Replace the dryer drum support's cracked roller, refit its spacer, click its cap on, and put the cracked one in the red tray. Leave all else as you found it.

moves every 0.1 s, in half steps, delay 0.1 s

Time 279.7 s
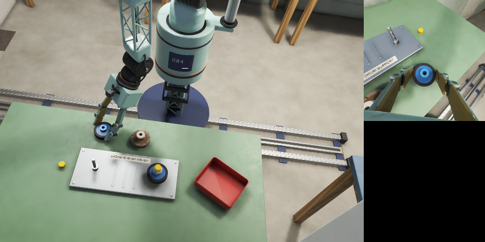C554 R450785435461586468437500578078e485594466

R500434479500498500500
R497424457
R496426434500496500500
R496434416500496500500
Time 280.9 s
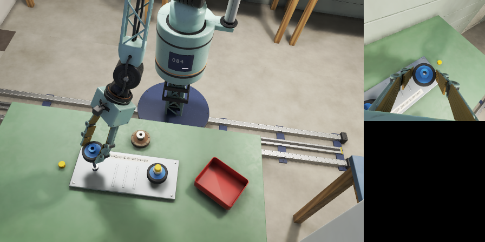C554 R448759393463587466432499573078e498583474

R496516495
hold
R500500503
hold
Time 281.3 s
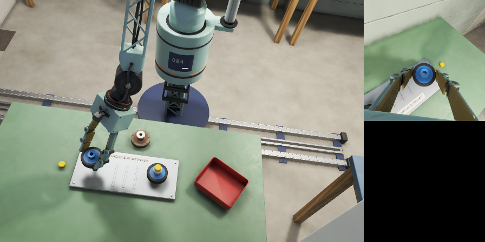C554 R448761391463586465432500573078e497584473

hold
R501504502
R501510502
R500516500
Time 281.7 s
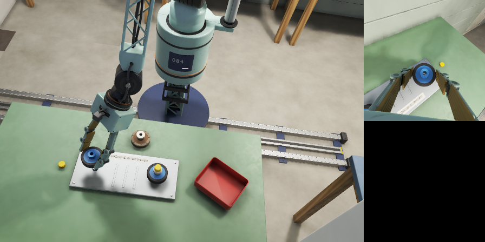C554 R448762391463586465432500573078e497585472

R500518500
R500530500
R501544502
R500554500
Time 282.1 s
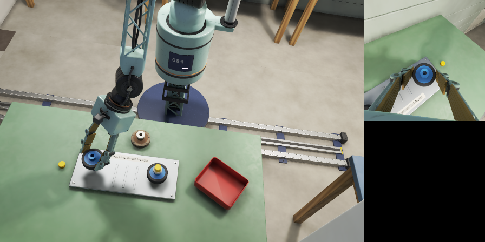C554 R448768392463586465432500573078e496589468

R500552500
R500540500
R500524500
hold
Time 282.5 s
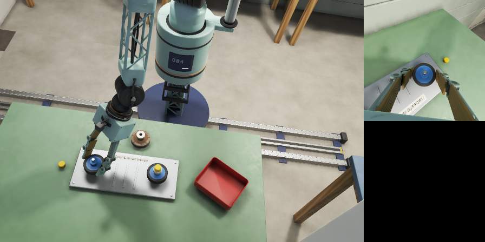C554 R448777391463586465432500573078e494594462

hold
R500502500502500499515
hold
hold
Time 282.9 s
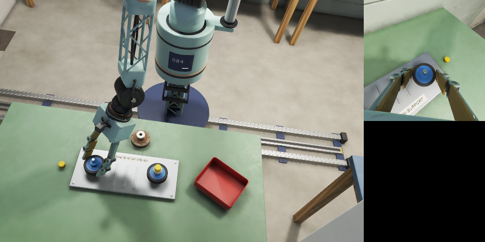C554 R448778391463586465432500573078e494595462

hold
hold
hold
R500496500
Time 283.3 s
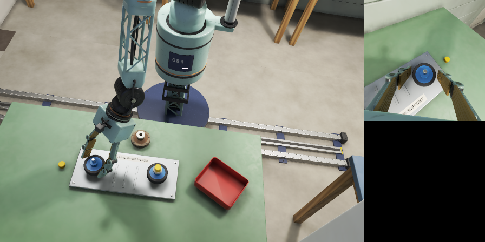C554 R448778391463586465432500573094e494595462

R501480502
R505460506
R527450525500498500500
R549454545500496500500
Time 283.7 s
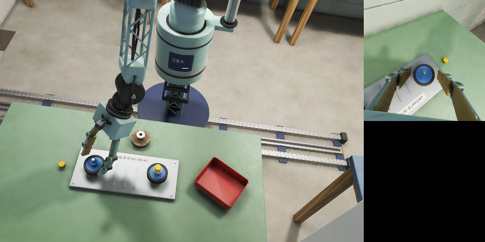C554 R449772392463586465431500573094e495592465

R569470562500494500500
R580486571502494499462
R584498576502494499500
R585500577503494500500
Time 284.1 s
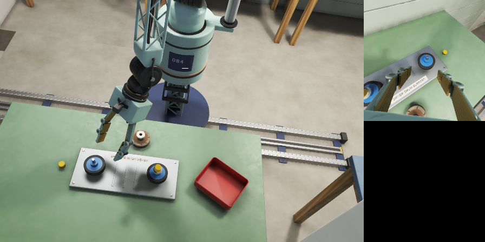C554 R464766405464586463428501570092e503583473

R585500577503494500500
R584502576503494497500
R576506569503496497500
R564512559503496497500
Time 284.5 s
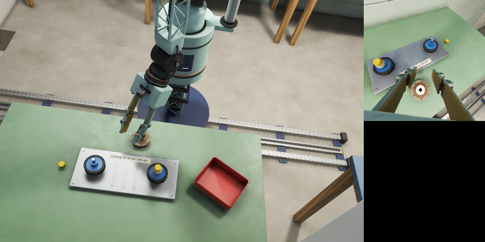C554 R483766423466585461425501566056e515578476

R543524537
R520530517
R505524503
R501510502
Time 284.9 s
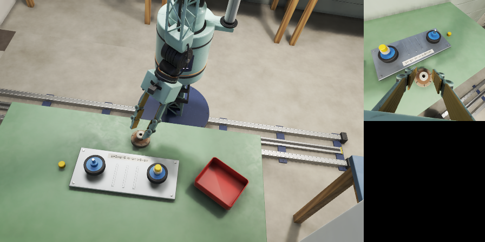C554 R489771428467586461424500565056e519581472

hold
hold
R500516500
R500530500502500499490
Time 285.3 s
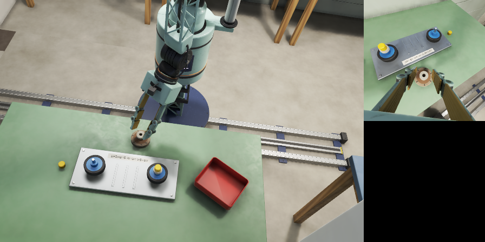C554 R489772428467586462424500565056e518582471

R499534498
R500522503
R501510502
R500504500
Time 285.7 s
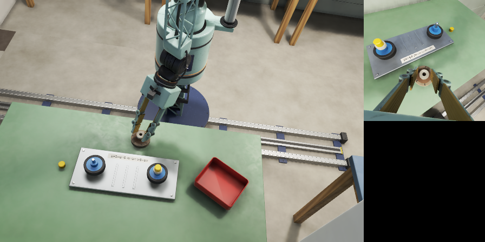C554 R489777428467587462424500565046e517586466

hold
R500500500500500500477
hold
hold
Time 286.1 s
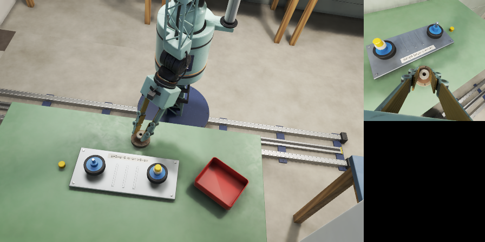C554 R489777428467587462424500565032e517586466

hold
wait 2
R499482498
R495464497
R483444486
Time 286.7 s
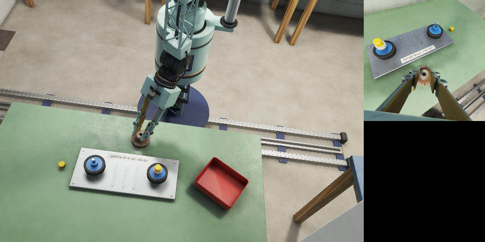C554 R489775428467586462424500565032e518583469

R465436469
R448442452501502502500
R436452441500504500500
R427470434498504501500
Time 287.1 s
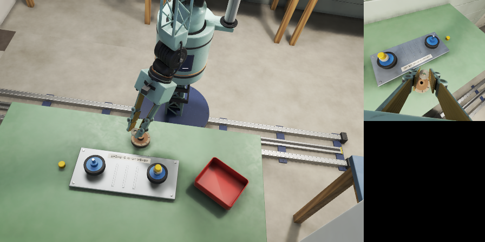C554 R481763421467587463425500566032e513575481

R424480433497504503500
R423486429497504503500
R423490429497504503500
R424490433497504503500
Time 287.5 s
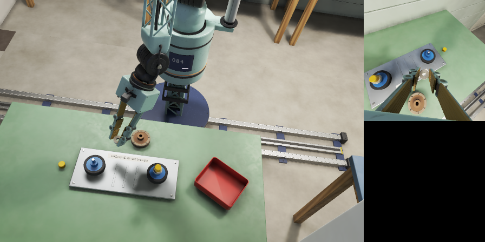C554 R467759408467587464427500568032e507576480

R425494435497504503500
R436502444
R452510457497502503500
R472520474
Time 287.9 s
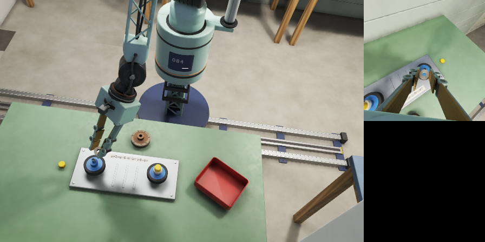C554 R452759395466587465428500570032e499580477

R490522488
R500516497
hold
R501502502
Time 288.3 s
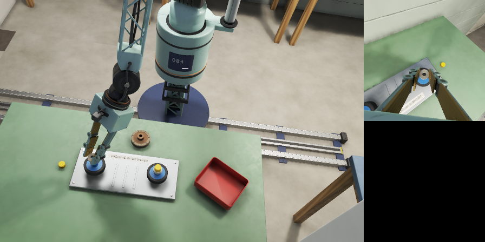C554 R448763391465586464429500570032e496585472

hold
hold
R500504500
R500510500
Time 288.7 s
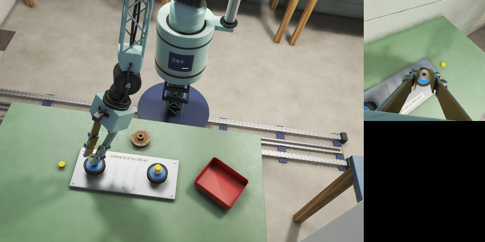C554 R448763392465586464429500570032e496585472

R500514500
R501514502
R500518500
R500524500
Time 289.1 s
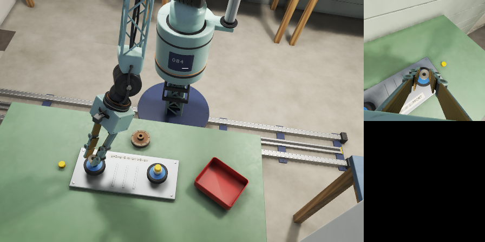C554 R448765392465586464429500570032e495586471

R500524500
R500516500
hold
hold
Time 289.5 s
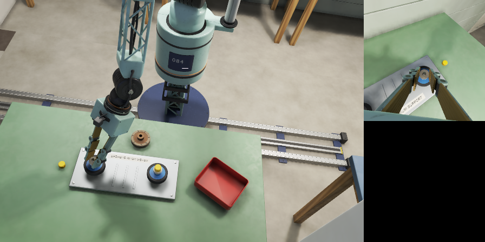C554 R448770392465586464429500570032e494589468

R500502500502500499516
hold
hold
R500502500
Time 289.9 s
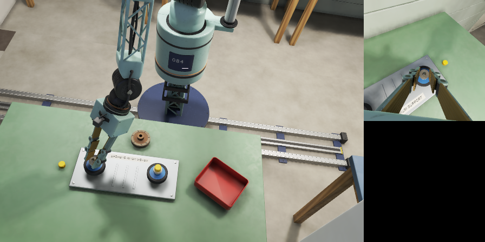C554 R448770392465587464429500570044e494589468

R500498500
R498482501
R493464501
R474452504498502501500
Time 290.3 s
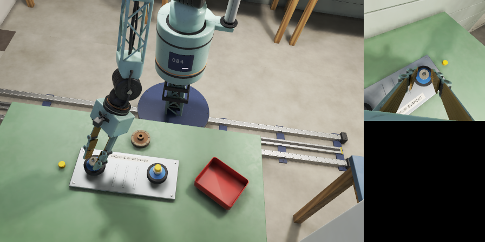C554 R448769391465587464429500570048e494589469

R453458504498504501500
R426484506498506501500
R409508507498506504500
R399532508498506504500
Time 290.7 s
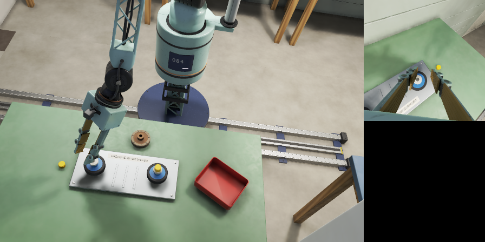C554 R439761393463586464431500572048e491585474

R406540507497506503500
R423554506497506503500
R446564505
R472556501498502504500
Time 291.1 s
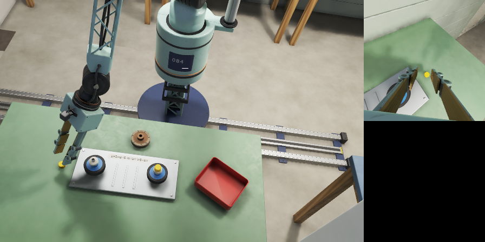C554 R418772394461585465434500575048e475595470

R489540499498502504500
R500520500
hold
hold
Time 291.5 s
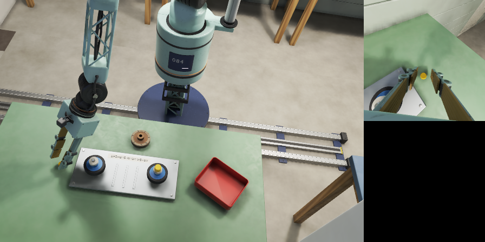C554 R416779394460585465434500575048e473599467

hold
R499518498
R499532498500500500489
R500536497
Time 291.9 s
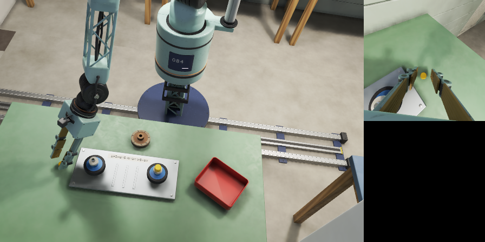C554 R416781395459584465434500576048e472602465

R503524500
R501510502
hold
hold
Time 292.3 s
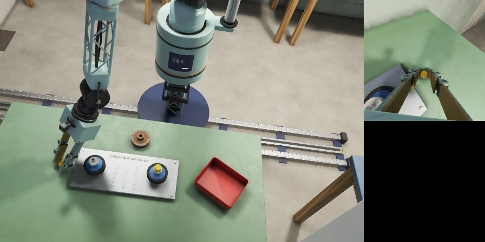C554 R416785394459584465434500576037e472604463

R500500500500500500476
hold
hold
hold
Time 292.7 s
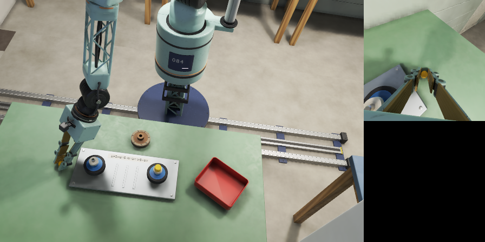C554 R416785394459584465434500576024e472604463

hold
hold
R502480499
R507456499
R526432499
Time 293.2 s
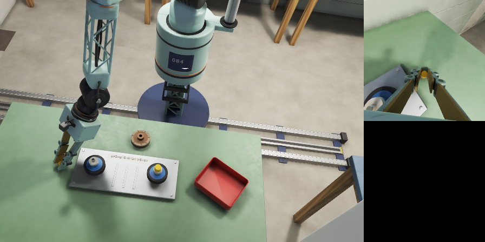C554 R416781394459584465434500575023e473601465

R544422496502498499500
R567424495
R583432495500498500500
R594446493500496500500
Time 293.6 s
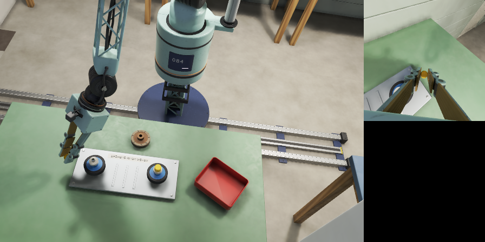C554 R427767393460584464434500575023e482591471

R596454491
R581470493502498499500
R563488496
R537512497500498497500
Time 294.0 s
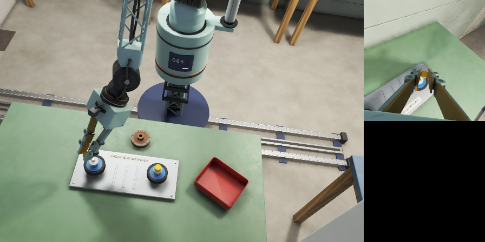C554 R445758392460584463432500574023e496583475

R519524497
R504522499
hold
hold
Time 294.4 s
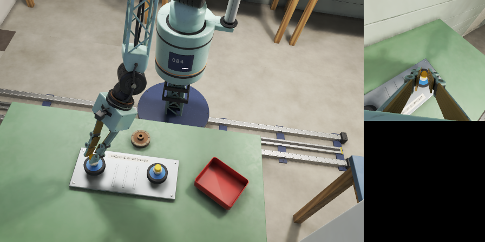C554 R448762392461584463432500573023e498584472

hold
R500506500
R500512500
R499518498
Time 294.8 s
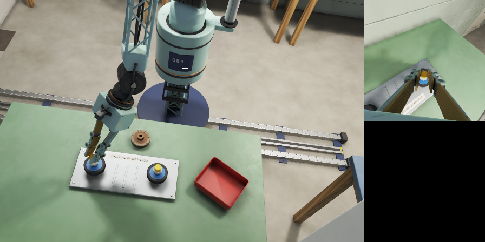C554 R448762392461584463432500573023e498584472

R500516500
R500514500
R500512500
R500512500
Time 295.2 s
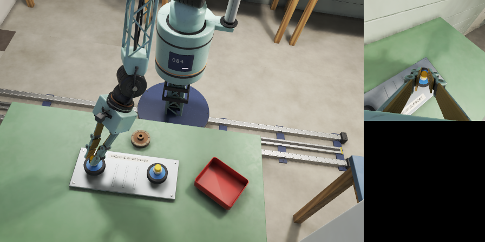C554 R448766392461584463432500573023e497587469

R500510500
R500510500
hold
R500510500
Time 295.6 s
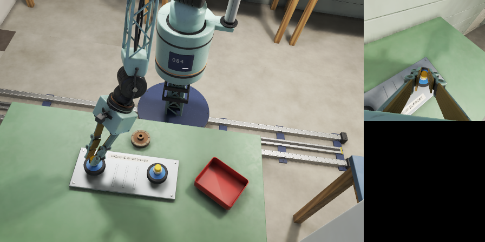C554 R448766392461584463432500573023e497587469

hold
hold
R500504500
R500500500
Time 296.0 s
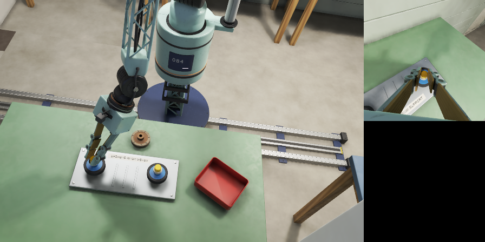C554 R448766392461584463432500573023e497587469

R500498500
hold
hold
R500498500500500500515
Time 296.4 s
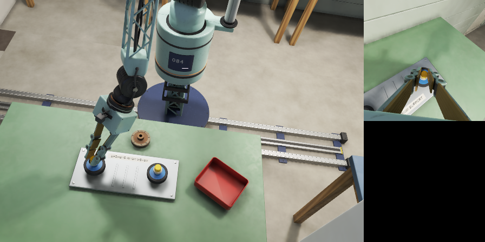C554 R448766392461585464432500573023e497587469

hold
hold
hold
R500498500500500500511
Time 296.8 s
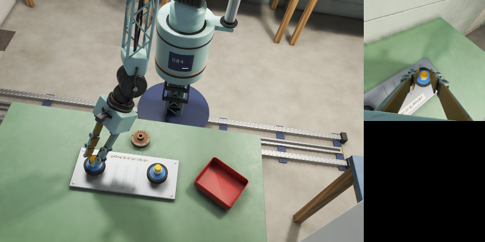C554 R448766392461584463432500573038e497587470

R503482503
R511466509
R535464531502498499500
R557478551503496497500
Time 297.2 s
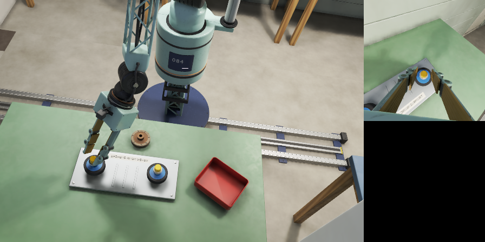C554 R451760394461584463431501572050e500582474

R572498565504494499500
R580512571503494500500
R582520574503494497500
R584520576503494497500
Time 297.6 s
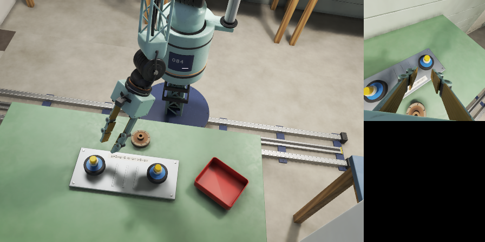C554 R465761407463585462428500570050e506578478

R584522576505494496500
R582526574505494496500
R570534566505494496500
R557544554505496496500
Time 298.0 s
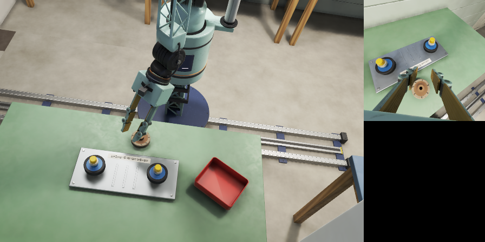C554 R484766424466585461425500566050e516577477

R536548532
R517540514
R503524503
R500508500
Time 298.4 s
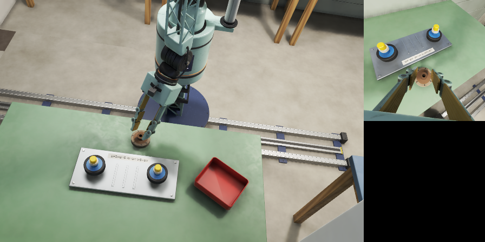C554 R489774428467586461424500566050e518583469

hold
hold
R498518501
R498530501500498500490
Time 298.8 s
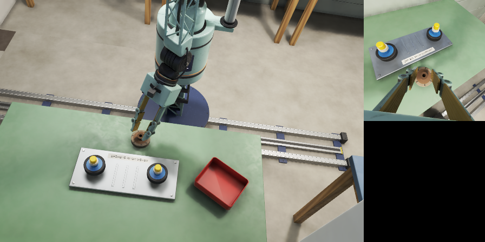C554 R489774428467586462424500566050e518583469

R499532498
R500520500500500500500
R501510502
hold
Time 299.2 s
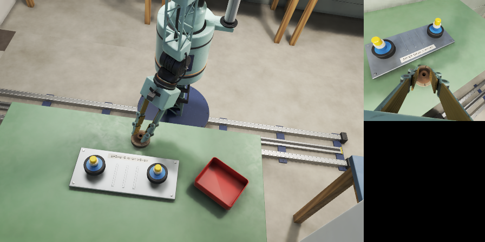C554 R489779428467587462424500565040e517588464

hold
R500500500500500500477
hold
hold
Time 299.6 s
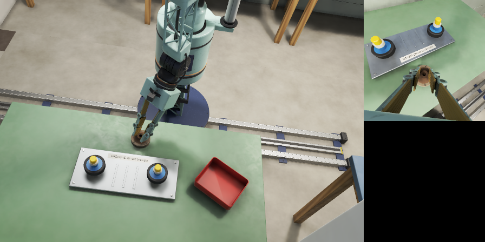C554 R489780428467587462424500565026e517588463

hold
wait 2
R505480496
R515460493500498500500
R543450479500496500500
